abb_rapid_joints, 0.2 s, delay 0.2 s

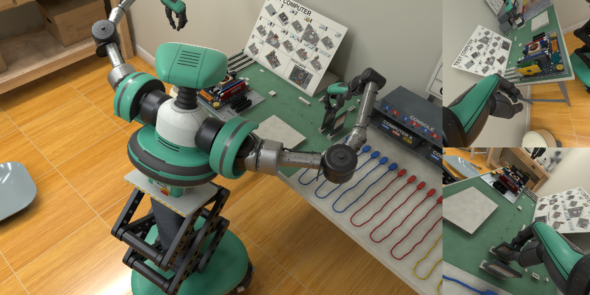R joints 119 75 -86 88 127 -88 -59, 512 -347 949, -2 2 -100, 24 97 1, 2, tips 15 37 124, 23 54 126, 6 54 125, -10 40 62, -21 40 57. L joints -31 117 61 64 138 -95 -70, 544 403 1023, 0 1 -100, -26 97 1, 6, tips 15 -37 125, 23 -57 126, 6 -57 125, -10 -40 66, -21 -39 60. Torso joints 126. Base. Camera -629 -651 1964, 55 39 -74, 57 -82 -1
T_ROB_R: MoveAbsJ [119.3,75.5,-86.5,87.7,126.6,-88.2,-58.9], vmax, fine, tool0;
T_ROB_R: g_MoveTo 2.0;
T_ROB_R: Set_thumb [14.6,36.8,124.0];
T_ROB_R: Set_index [23.3,53.7,125.8];
T_ROB_R: Set_middle [5.8,53.9,124.7];
T_ROB_R: Set_ring [-10.1,40.0,62.4];
T_ROB_R: Set_little [-21.1,39.7,56.5];
T_ROB_L: MoveAbsJ [-31.1,117.3,60.7,64.3,138.1,-94.9,-69.9], vmax, fine, tool0;
T_ROB_L: g_MoveTo 5.5;
T_ROB_L: Set_thumb [15.1,-36.6,124.8];
T_ROB_L: Set_index [23.4,-57.1,125.6];
T_ROB_L: Set_middle [6.4,-57.1,125.2];
T_ROB_L: Set_ring [-10.0,-39.8,66.0];
T_ROB_L: Set_little [-21.1,-38.7,59.7];
Set_torso [126.2];
Set_base [0.0,0.0,0.0];

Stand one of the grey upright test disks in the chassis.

T_ROB_R: MoveAbsJ [119.7,75.2,-86.2,87.3,126.6,-88.8,-58.6], vmax, fine, tool0;
T_ROB_R: g_MoveTo 0.0;
T_ROB_R: Set_thumb [17.0,54.3,117.5];
T_ROB_R: Set_index [21.2,44.2,122.0];
T_ROB_R: Set_middle [5.4,47.2,121.1];
T_ROB_R: Set_ring [-10.0,40.5,58.2];
T_ROB_R: Set_little [-20.9,39.9,53.6];
T_ROB_L: g_MoveTo 5.6;
T_ROB_L: Set_thumb [15.2,-36.5,124.8];
T_ROB_L: Set_middle [6.4,-57.7,125.9];
T_ROB_L: Set_ring [-10.0,-39.7,65.7];
T_ROB_L: Set_little [-20.9,-38.7,59.8];
